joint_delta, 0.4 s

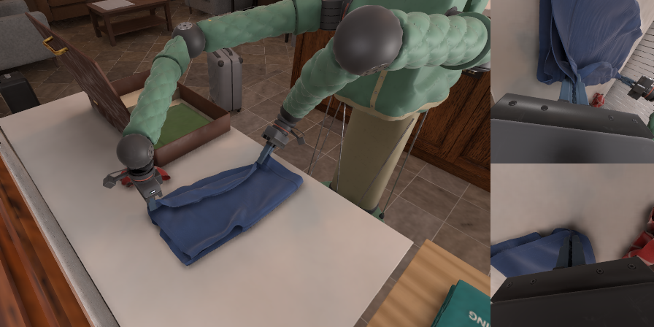R joints 82 32 -95 73 86 -78 47, 944 -207 48, 0 0 -100, -10 -100 0, 3. L joints 105 -6 -133 125 42 -80 -121, 550 -132 36, 70 -1 -71, 71 3 70, 3. Torso joints 685. Base. Camera 1146 394 736, -52 -53 -67, -72 69 1

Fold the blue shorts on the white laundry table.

R497499499498497503502499 L492499498498492490480497 T501
